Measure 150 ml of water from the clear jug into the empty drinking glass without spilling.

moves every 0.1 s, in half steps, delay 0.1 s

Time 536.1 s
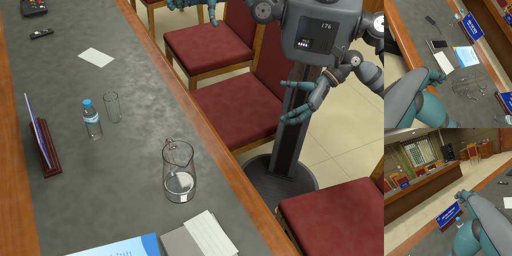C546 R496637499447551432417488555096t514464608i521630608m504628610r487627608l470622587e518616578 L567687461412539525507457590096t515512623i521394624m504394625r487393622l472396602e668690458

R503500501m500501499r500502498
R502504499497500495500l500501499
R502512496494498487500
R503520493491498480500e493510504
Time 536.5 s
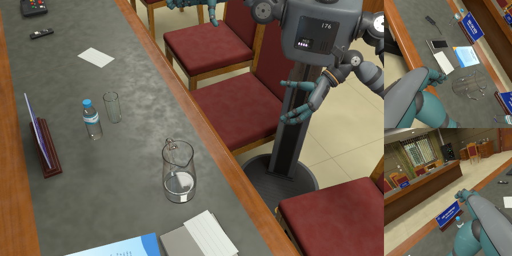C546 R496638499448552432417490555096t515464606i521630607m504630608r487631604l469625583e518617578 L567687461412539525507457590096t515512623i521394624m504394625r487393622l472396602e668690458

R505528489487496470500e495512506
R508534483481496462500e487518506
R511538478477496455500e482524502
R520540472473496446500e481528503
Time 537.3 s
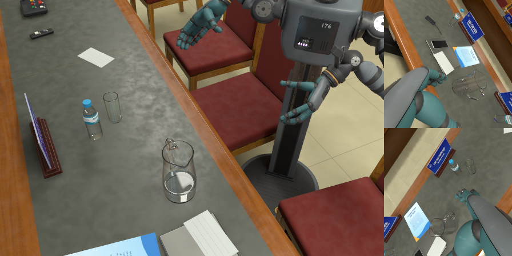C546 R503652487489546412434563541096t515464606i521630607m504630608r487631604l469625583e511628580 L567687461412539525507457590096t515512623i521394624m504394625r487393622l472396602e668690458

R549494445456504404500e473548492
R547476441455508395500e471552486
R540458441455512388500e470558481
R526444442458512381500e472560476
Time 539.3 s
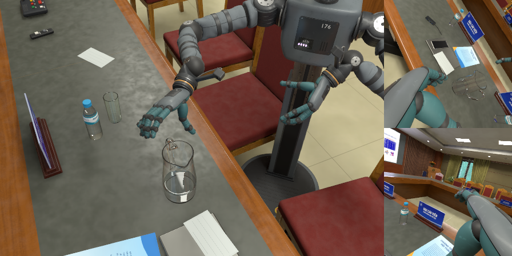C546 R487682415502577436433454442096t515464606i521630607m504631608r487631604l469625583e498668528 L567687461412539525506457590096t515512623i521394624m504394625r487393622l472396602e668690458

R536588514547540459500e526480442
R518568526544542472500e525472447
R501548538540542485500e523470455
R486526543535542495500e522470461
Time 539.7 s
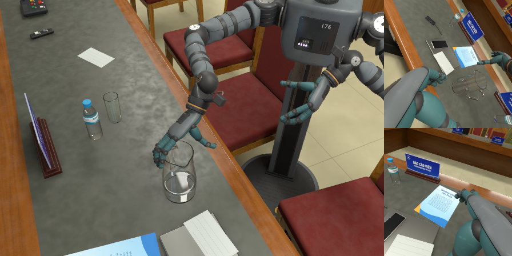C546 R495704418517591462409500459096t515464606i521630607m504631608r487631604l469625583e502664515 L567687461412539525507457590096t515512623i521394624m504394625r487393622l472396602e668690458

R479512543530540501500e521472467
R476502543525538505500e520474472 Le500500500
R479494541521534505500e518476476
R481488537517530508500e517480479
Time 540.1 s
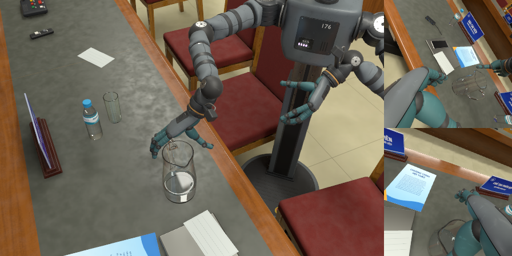C546 R490708428509597480401508491096t515464606i521630607m504631608r487631604l469625583e506657509 L567687461412539525507457590096t515512623i521394624m504394625r487393622l472396602e668690458

R485488532513526508500e517478479
R488486525510522508500
R492486520508516504500
R496490515505510504500
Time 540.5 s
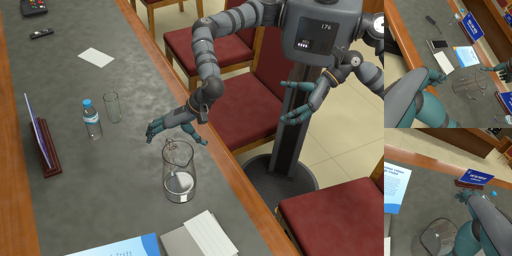C546 R486706436501599489401502513096t515464606i521630607m504631608r487631604l469625583e509653506 L567687461412539525507457590096t515512623i521394624m504394625r487393622l472396602e668690458

R498496508
R501498504
hold
hold
hold
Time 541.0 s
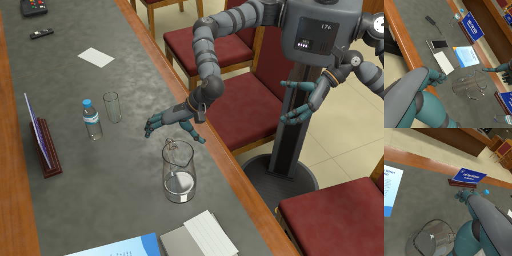C546 R485704437499600491401500517096t515464606i521630607m504631608r487631604l469625583e509652506 L567687461412539525507457590096t515512623i521394624m504394625r487393622l472396602e668690458

hold
hold
R506498505
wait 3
R503512505t500503504i500496504m500496504r500496504l501497504
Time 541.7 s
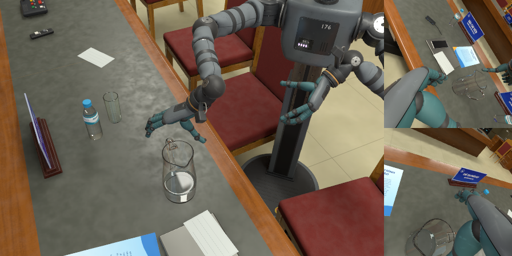C546 R485704438499600491402500517096t515464606i521630607m504631608r487631604l469625583e509652506 L567687461412539525507457590096t515512623i521394624m504394625r487393622l472396602e668690458

R503528508502502499500t500504505i500495505m500495505r500495505l501496505
R502542511t500504504i500495504m500495504l501496505
R504550509t500504503i500495503m500495503r500496504l501497504e502516496
R504554507t500502501i500499500m500499500e505520489
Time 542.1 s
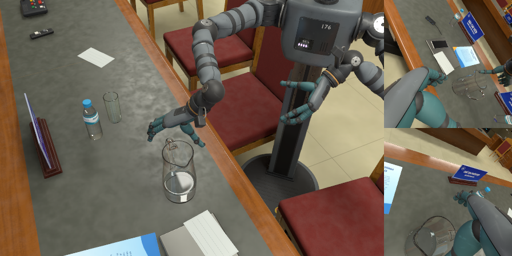C546 R485710439499600492402500518096t515467611i521625611m504626612r487626609l470621588e508655506 L567687461412539525507457590096t515512623i521394624m504394625r487393622l472396602e668690458

R502554503t500505502i500496502m500498500
R501550502t500499499i500500501m500499501
R503540501t500502501i500501500m500500501
R503528501t500510506i500496502m500497502
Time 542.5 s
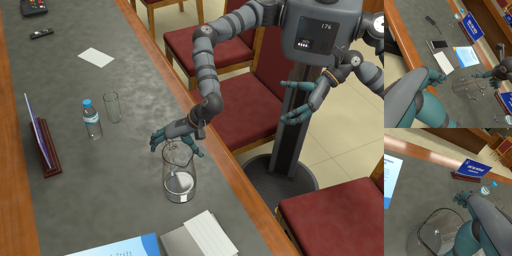C546 R485722439499600492402501518096t515471612i521622613m504623613r487624611l471619590e509660505 L567687461412539525507457590096t515512623i521394624m504394625r487393622l472396602e668690458

R503518501t500499500i500499501m500500501
R503510501t500501501i500498502m500499501
Rt500504502i500496502m500497501r500497502l501498502
Rt500498499i500501499m500500499r500499500l501500500
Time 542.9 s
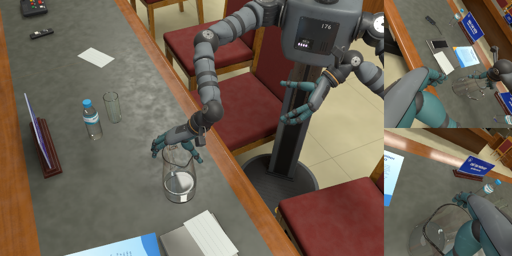C546 R485727439499600492402500518096t515473614i521621614m504623615r487624611l471619590e510662504 L567687461412539525507457590096t515512623i521394624m504394625r487393622l472396602e668690458

Rt500499500i500499502m500498502r500497502l500498502
Rt500501501i500499502m500497503r500495504l500496504
Rt500503502i500495503r500495504
Rt500504502i500493504m500495503r500494504l500495504
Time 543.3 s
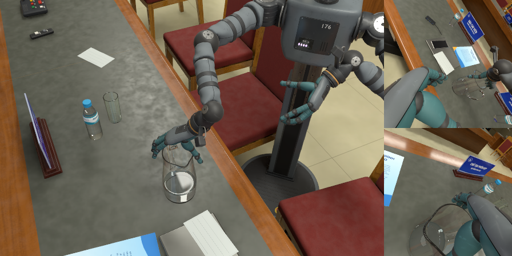C546 R485727439499600492402500518096t515474615i521619616m504620617r487620614l471617592e510662504 L567687461412539525507457590096t515512623i521394624m504394625r487393622l472396602e668690458

Rt500503501m500496503r500494504l500495504
R502498503t500502501i500496503m500496503r500494503l500495504
Rt500502501i500496503m500496503r500494503l500495504
Rt500502502i500495503m500495503r500494503l500495503
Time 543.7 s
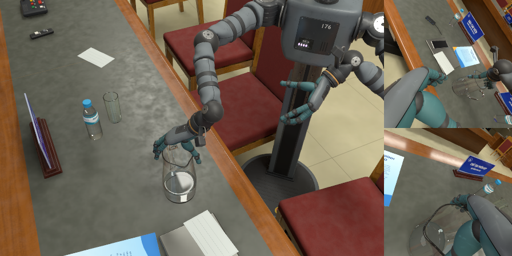C546 R485727439499600492402500518096t515479618i521613620m504615621r488612619l471611598e510662504 L567687461412539525507457590096t515512623i521394624m504394625r487393622l472396602e668690458

Rt500503502i500493503m500495503l500494504
Rt500503502i500496502m500495503r500495501l500495503
Rt500506503i500499500m500495502r500495500l500497502
Rt500506503m500495501r500495500l501498501
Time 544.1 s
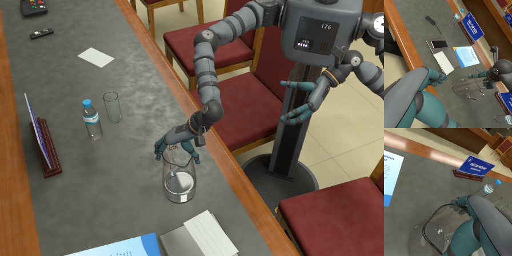C546 R485727439499600492402500518096t515482620i521608623m504609624r488606622l471604602e510662505 L567687461412539525507457590096t515512623i521394624m504394625r487393622l472396602e668690458

Rt500501500m500495500r500495500
Rm500495500r500495500
Rm500495500r500495500
Rt500501500m500495500r500495500
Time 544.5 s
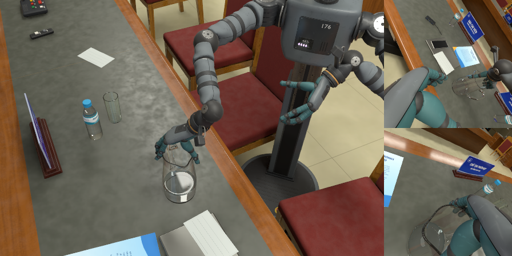C546 R485727439499600492402500518096t515482620i521610623m504602625r488599621l472602603e510662505 L567687461412539525507457590096t515512623i521394624m504394625r487393622l472396602e668690458

R507500503m500495500r500495500
Rm500495500r500495500l499504498
Ri500497501m500499500r500502500
Rt500516504i500490503m500497500l500502499
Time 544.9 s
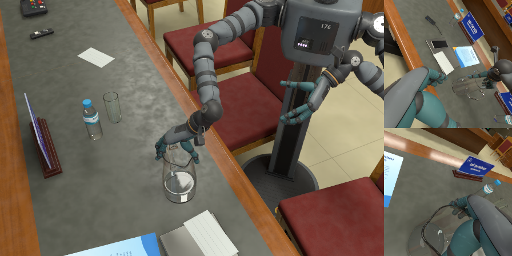C546 R485727439499600492402500518096t515482620i521608623m504597625r488594621l472603603e510662505 L567687461412539525507457590096t515512623i521394624m504394625r487393622l472396602e668690458

Rt500531506i499483505m500492501l500499501
Rt501542504i499477505m500488500r500497500l500497501
Rt501537503i498476505m500486500r500495501l500498501
R504502502501500502500i498476505m500485500l500501500
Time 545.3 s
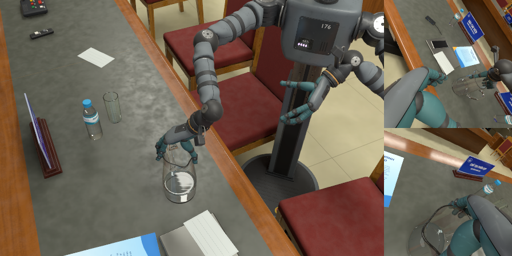C546 R485727439499600492402501518096t515489622i522606624m504598625r488597621l472603603e510662505 L567687461412539525507457590096t515512623i521394624m504394625r487393622l472396602e668690458

Rm500483499l500503498
Rt500532502r501494500l500501500
Ri498474505l500497502
hold
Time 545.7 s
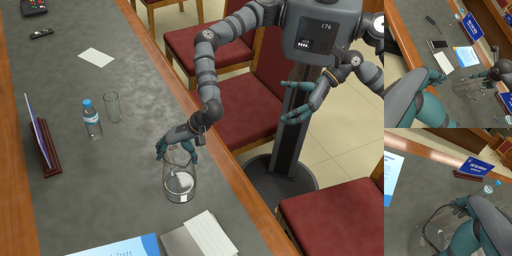C546 R485727439499600492402500518096t516491623i522607624m504598626r487596622l472603603e510662504 L567687461412539525507457590096t515512623i521394624m504394625r487393622l472396602e668690458

R502504503i498475505m501483499l500499500
R502502503i498475505m501482499l500498501
R499492503r501492501l500497501
R499480503i498475505l500497502
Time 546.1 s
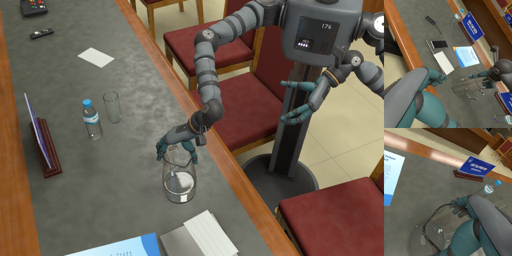C546 R486727439499600492402501517096t516491623i522607623m504600625r487598621l472600605e510662504 L568687461412539525507457590096t515512623i521394624m504394625r487393622l472396602e668690458

R501468504499496503500
R506456505498486501500t496531501i498473505r501492501
R511464509498476501500
R515472512498470501500
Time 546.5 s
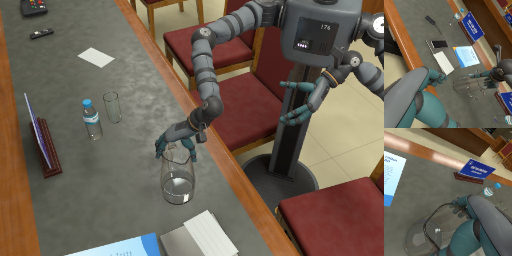C546 R485723439500600492401501513096t518493624i520607623m504601625r487598622l472596606e508660507 L567687461412539525507457590096t515512623i521394624m504394625r487393622l472396602e668690458

R513480513501466502500t494530501i500474506m501479499r501493501e484488526
R513486508501464502500e485490525
R513490508500466500500e485496525
R514492510500466500500t494529501i499472506m501480499r502493501e486496526
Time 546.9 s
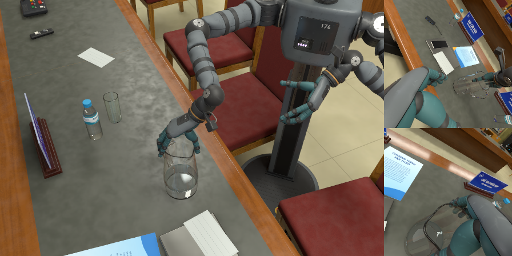C546 R488721441501600492401500487096t516493623i522610623m504601626r487598622l472596606e503657515 L567687461412539525507457590096t515512623i521394624m504394625r487393622l472396602e668690458

R515490512500466500500e486498526
R515488512500466500500i498470506e488500525
R514488510500466500500e490498524
R512490511500466500500e491496523
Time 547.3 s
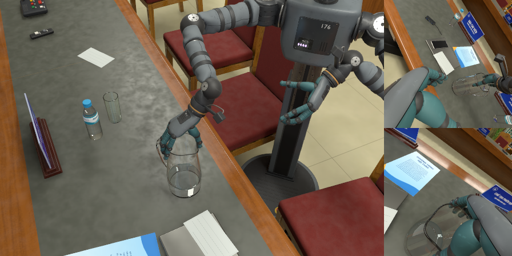C546 R491721443504600493408501461096t514493623i522607623m505601626r487599622l472597606e499657522 L567687461412539525507457590096t515512623i521394624m504394625r487393622l472396602e668690458

R512490511500466500500e491498526
R513490513498464501500e492496524
R513492513498464501500
R514490510500466500500t497528501i498473505m500479499
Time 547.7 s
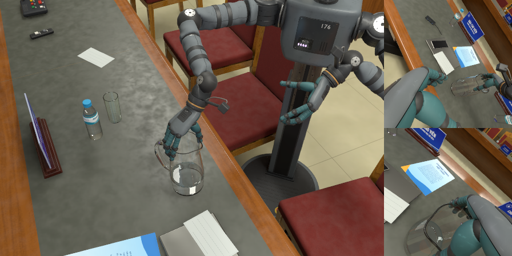C546 R493721445506600494422501438096t514493623i522607623m504601626r487599622l472597606e496657529 L567687461412539525507457590096t515512623i521394624m504394625r487393622l472396602e668690458

R514490510500466500500
R514490510501466502500
R512490511501466502500
R512490511498466501500
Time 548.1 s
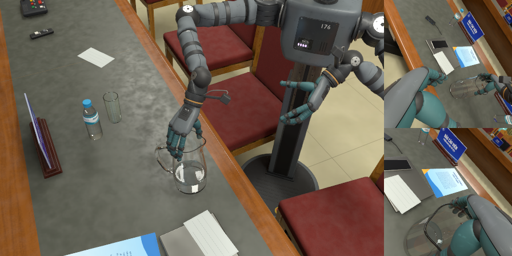C546 R495721447507600496441501419096t514493623i522606624m504601626r487599622l472597606e495657535 L567687461412539525507457590096t515512623i521394624m504394625r487393622l472396602e668690458

R513490513498466501500
R513490513500466500500
R513490513500466500500
R512490511500466500500
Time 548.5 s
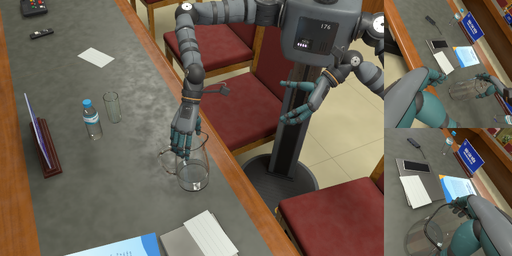C546 R498721450508600498465501406096t514493623i522606624m504601626r487599622l472597606e494657539 L567687461412539525507457590096t515512623i521394624m504394625r487393622l472396602e668690458

R512492511500466500500t498527501r502492501
R512492511498466501500e502500496
R512490511499464503500e501498497
R511490512499464503500e501502494
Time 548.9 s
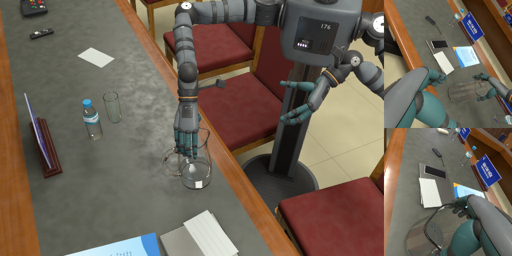C546 R500721452509600500491501400096t515493623i522606624m504601626r487599622l472597606e494658541 L567687461412539525507457590096t515512623i521394624m504394625r487393622l472396602e668690458

R512490514500466500500e500504493
R512490514500466500500e500506490
R512490511498466501500e501506487
R514490510498464501500t497526501i498473505m501478499e502506482
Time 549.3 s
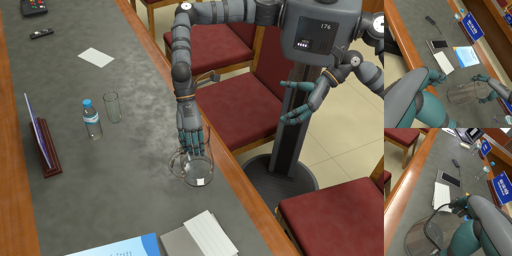C546 R501721454509600503518501402096t515493623i522606624m504601626r487599622l472597606e494658541 L567687461412539525507457590096t515512623i521394624m504394625r487393622l472396602e668690458

R512490511498464501500e502506482
R511490512498466501500e502506482
R511490512500466500500e503504479
R512490511500466500500e504504473
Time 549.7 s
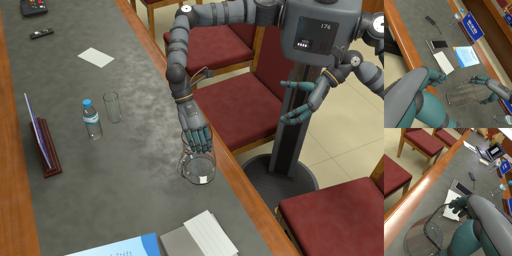C546 R503721456508600505544501410096t515493623i521606624m504601626r487599622l472597606e494660539 L567687461412539525507457590096t515512623i521394624m504394625r487393622l472396602e668690458

R512490511500466500500e505508475
R512490511498466501500e504504473
R511492512498466501500e505506472
R511490512500464500500e506504467
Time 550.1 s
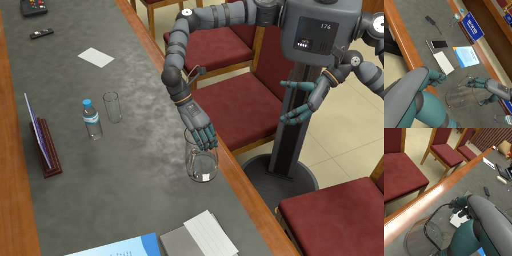C546 R505721459506600507566501425096t515493623i521606624m504601626r487599622l472597606e495661536 L567687461412539525507457590096t515512623i521394624m504394625r487393622l472396602e668690458

R511490512500466500500e507502471
R511490509500466500500e509502467
R511490509500466500500e510504464
R512492511498466501500e509502470
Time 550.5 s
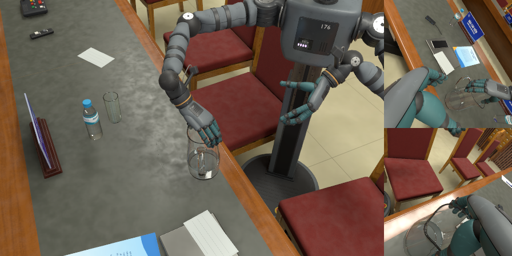C546 R507721461505600508584501446096t515493623i521606624m504601626r487599622l472597606e496662530 L567687461412539525507457590096t515512623i521394624m504394625r487393622l472396602e668690458

R511492512498466501500e509500470
R510488510499466498500e511500463
R510490510500466500500e512502465
R512492511500466500500e513502469
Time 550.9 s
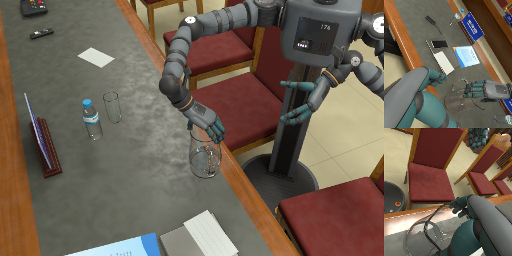C546 R508721463503600509595500470096t515493623i521606624m504601626r487599622l472597606e498662525 L567687461412539525507457590096t515512623i521394624m504394625r487393622l472396602e668690458

R511498509500470500500e513502469
R508502509500474500500e513502472
R506514508500484500500e510510476
R505522504e509514484
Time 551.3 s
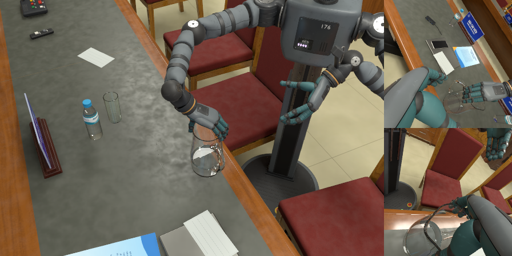C546 R510722464501600510600500494096t515493623i521606624m504601626r487599622l472597606e500663520 L567687461412539525507457590096t515512623i521394624m504394625r487393622l472396602e668690458

R504518502e507512488
R504508502e505508489
R504506502498500501500e503506491
Re503504493
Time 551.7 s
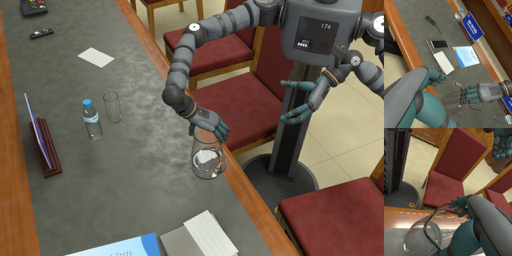C546 R510726465501600509600500496096t516493623i522606624m504601626r488599622l472597606e501665519 L567687462412539525507457590096t515512623i521394624m504394625r487393622l472396602e668690458

R501506502
R501506502
R501514502t496519502i498479505m500484500r502495501
Rt499507501i499493502m500495500r501498500
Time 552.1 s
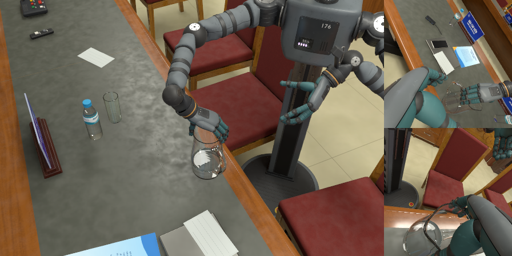C546 R510726465501600509600500496096t517493623i522607624m505601626r488598622l472597606e501665519 L567687461412539525507457590096t515512623i521394624m504394625r487393622l472396602e668690458

Rt499500500i500499500m500501500r500501500
Rt499499500i500500499m500501500r500501500l500501499
R502512503503500501500t497498500i499500499m500501500r500502500l500502499
R502510503t498499500i499501499m500501500r500502500l500503499
